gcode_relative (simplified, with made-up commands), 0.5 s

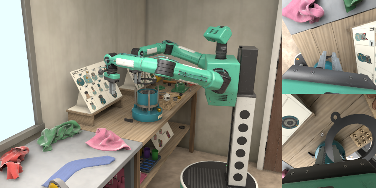R 632 -33 1007, 0 0 -100, -72 -70 0, 22. L 727 318 1027, 0 1 -100, 74 -67 0, 18. Base. Camera 256 2037 1570, 16 -94 -30, -99 -17 0

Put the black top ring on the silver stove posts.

T1 G91 G1 X-28.5 Y105.5 Z28.9 A-0.1 B0.0 C3.2 S0.0
T2 G91 G1 X-0.1 Y0.3 Z0.0
